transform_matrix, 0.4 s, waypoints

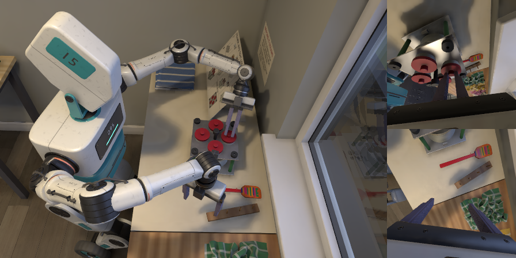R 518 -121 192, 0 0 -100, 97 -26 0, 110. L 557 223 183, -4 -64 -76, 100 -6 0, 18. Base. Camera 558 -571 1172, -12 61 -78, 97 25 5
right matrix: 0.261 0.965 0.002 0.518 0.965 -0.261 0.000 -0.121 0.001 0.002 -1.000 0.192; gripper: 0.110
left matrix: 0.047 0.998 -0.040 0.557 0.763 -0.062 -0.644 0.223 -0.645 0.000 -0.764 0.183; gripper: 0.018
base: 0.000 0.000 0.000

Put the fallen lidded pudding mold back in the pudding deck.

right matrix: 0.261 0.965 0.002 0.518 0.965 -0.261 0.000 -0.121 0.000 0.002 -1.000 0.192
left matrix: 0.047 0.998 -0.040 0.558 0.765 -0.061 -0.641 0.224 -0.642 0.000 -0.766 0.181; gripper: 0.030
